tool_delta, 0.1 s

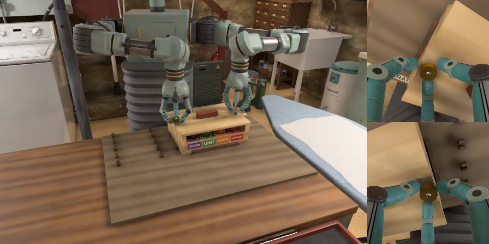R -30 440 848, 0 100 0, -88 0 47, 27, tips 0 -21 146, 18 10 146, -20 11 146. L 195 439 922, 0 100 0, -24 0 -97, 31, tips 0 23 147, 20 -12 146, -20 -12 147. Base. Camera 549, 0 47 88, 100 1 0

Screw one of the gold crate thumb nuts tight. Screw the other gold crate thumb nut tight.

R501501499500500469502t500498501i502501501m501501501 L499500500500500470499t500500500i500501500m500500500 B500500500
